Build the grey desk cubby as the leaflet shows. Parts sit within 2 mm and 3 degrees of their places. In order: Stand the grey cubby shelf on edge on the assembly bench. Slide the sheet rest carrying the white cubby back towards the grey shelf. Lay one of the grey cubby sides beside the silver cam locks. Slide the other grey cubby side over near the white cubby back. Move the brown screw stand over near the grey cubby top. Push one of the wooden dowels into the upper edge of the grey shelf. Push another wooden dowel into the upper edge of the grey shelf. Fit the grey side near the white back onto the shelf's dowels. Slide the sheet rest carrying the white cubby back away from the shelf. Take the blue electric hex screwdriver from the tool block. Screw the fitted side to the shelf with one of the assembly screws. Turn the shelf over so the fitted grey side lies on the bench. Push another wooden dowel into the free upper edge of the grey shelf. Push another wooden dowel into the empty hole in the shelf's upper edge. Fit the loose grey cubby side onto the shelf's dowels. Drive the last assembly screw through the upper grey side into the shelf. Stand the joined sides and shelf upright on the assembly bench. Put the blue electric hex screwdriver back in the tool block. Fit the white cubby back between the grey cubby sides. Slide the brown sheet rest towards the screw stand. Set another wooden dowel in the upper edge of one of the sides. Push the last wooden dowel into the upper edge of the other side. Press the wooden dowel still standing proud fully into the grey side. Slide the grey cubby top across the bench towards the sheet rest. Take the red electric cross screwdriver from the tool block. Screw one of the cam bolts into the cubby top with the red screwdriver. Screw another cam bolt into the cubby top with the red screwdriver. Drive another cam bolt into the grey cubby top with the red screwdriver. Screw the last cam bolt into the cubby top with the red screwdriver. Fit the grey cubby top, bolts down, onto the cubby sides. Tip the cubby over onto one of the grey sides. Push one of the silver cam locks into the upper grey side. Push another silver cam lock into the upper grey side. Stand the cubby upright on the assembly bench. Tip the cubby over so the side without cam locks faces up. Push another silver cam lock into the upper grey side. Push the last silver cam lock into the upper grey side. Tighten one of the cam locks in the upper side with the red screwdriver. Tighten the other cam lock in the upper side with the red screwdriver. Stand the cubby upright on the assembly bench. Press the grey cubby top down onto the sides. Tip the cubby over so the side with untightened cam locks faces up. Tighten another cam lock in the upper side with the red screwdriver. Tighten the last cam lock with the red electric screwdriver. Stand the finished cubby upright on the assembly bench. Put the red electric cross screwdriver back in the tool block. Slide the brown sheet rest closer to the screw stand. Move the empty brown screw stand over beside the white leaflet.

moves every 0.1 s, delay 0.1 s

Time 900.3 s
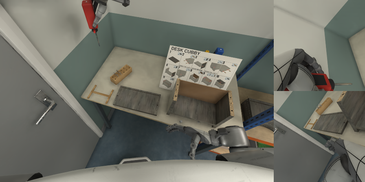C556 R545654279421530447463545581104t506461615i525642612m507643612r488643609e653571257 L450580401451586487524498403035t514476634i525426635m506424635r489424631e420514324 E495556

Lt507441467
Lt507441467
Lt507441467
Lt507441467
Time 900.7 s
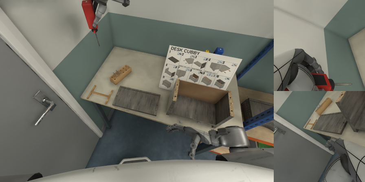C556 R545654278421529447462545581104t506461615i525642612m507643612r488643609e652571256 L449580401451586487524498403035t514476634i525426635m506424635r489424631e419514323 E495556

Lt507441467
Lt507441467
Lt507441467
Lt507441467
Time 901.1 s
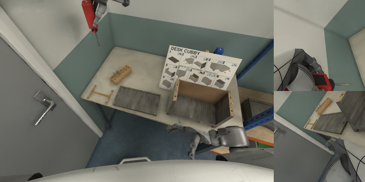C556 R545654278420529447463545581104t506461615i525642612m507643612r488643609e652571256 L449580401451586487524498403035t514476634i525426635m506424635r489424631e419514323 E495556

R492503505501502497500 L502509498t507441467
R482508514503504493500 L507525500499500501500t507441467
R472513523505505489500 L512541501497499501500t507441467
R467517529507506486500 L515549502497499501500t507441467
